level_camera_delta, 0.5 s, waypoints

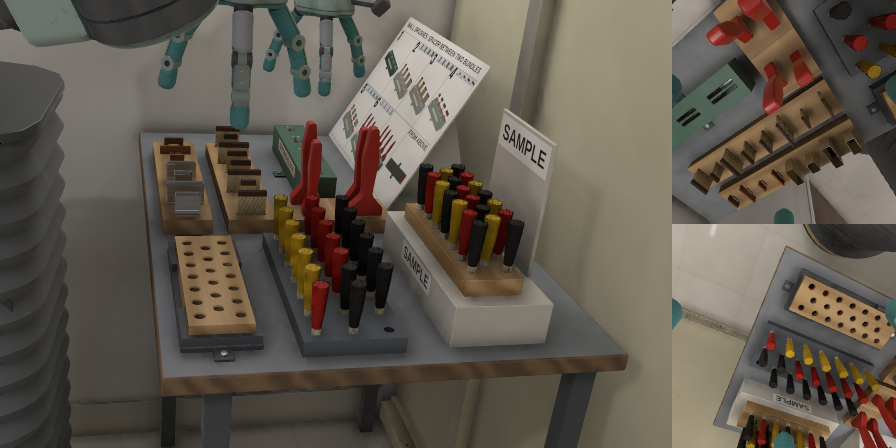R -78 230 841, 0 100 0, -14 0 99, 142, tips 0 -82 147, 71 41 147, -71 41 147. L 3 308 1276, 0 100 0, 14 0 -99, 142, tips 0 82 147, 71 -41 147, -71 -41 147. Base. Camera 557, 4 40 92, 100 -10 0

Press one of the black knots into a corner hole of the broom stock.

R500500496 L500500496 B499515534
